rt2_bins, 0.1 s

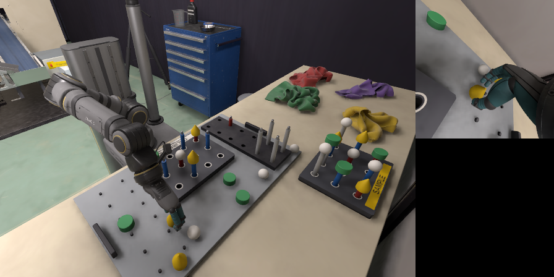R 519 -153 37, 0 0 -100, 100 -8 0, 39, tips 13 14 104, 20 66 106, 5 66 105. Base. Camera 799 -297 514, -57 55 -61, 70 71 -1

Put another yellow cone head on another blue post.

0 128 128 127 128 128 128 160 128 128 128 128 127 128 128 128 128 128 128 128
